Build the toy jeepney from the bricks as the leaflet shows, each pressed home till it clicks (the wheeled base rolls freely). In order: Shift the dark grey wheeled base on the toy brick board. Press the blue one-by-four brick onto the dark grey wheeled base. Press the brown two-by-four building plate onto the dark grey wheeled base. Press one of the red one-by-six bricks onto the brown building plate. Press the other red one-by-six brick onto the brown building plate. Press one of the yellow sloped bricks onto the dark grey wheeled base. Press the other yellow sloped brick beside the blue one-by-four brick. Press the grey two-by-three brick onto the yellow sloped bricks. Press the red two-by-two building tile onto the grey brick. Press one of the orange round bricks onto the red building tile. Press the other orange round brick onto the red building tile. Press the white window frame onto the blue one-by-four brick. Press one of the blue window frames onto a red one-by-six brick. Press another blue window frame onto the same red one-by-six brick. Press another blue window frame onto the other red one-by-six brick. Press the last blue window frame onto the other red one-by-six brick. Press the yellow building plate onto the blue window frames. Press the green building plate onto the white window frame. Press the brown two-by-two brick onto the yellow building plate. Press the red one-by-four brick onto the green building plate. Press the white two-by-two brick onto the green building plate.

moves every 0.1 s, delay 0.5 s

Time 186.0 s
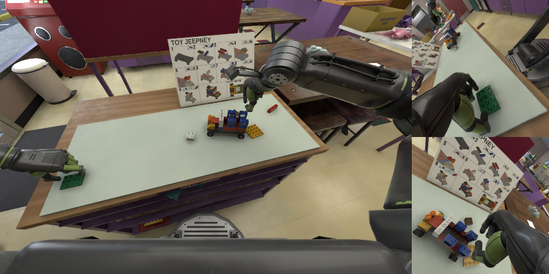C552 R539582354500600500499500600007t517530607i518560608m506544574r490540566l479539560e610543300 L388613298500600500404500473034t515487610i515419611m506456574r490459566l479461559e371552222 E500552

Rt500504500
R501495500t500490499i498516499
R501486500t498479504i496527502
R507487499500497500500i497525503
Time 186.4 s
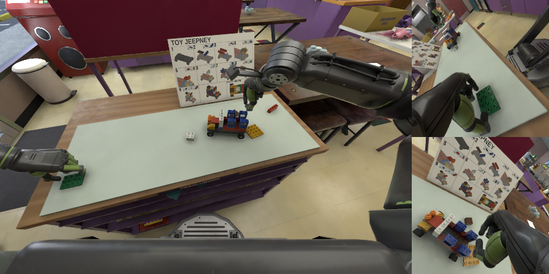C552 R540582354500600500499500600000t517534607i519554608m506544574r490540566l479539560e610543300 L388613298500600500404500473034t515487610i515419611m506456574r490459566l479461559e371552222 E500552

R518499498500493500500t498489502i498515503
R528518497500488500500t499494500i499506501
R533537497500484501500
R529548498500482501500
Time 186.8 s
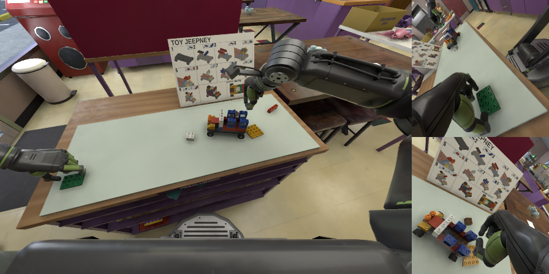C552 R539579354500600499499501600013t517527608i517566609m506544574r490540566l479539560e610542300 L388613298500600500404500473034t515487610i515419611m506456574r490459566l479461559e371552222 E500552

R521550498500482500500
R511546499500484500500e510514485
R505540499500488500500
R501532500500493500500
